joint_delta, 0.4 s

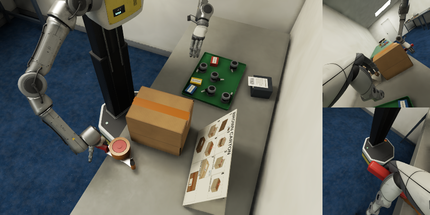R joints 20 64 -69 69 -89 48 68, 346 -504 754, 7 -44 -90, -41 81 -43, 100, tips 9 -7 134, 25 108 136, 7 110 135, -11 111 131. L joints 12 79 -59 125 -24 5 71, 417 209 1051, 20 -37 -91, -43 80 -42, 59, tips 12 -13 134, 25 -88 135, 6 -89 135, -11 -89 131. Torso joints 919. Base. Camera 1044 -687 1992, -42 42 -80, 72 69 -1

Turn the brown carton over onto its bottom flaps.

R527580497659465530615472t503516500i500490499m500482500r500484500 L500500500500500500500501t500500500i500500500m500500499r500500500 B500500500
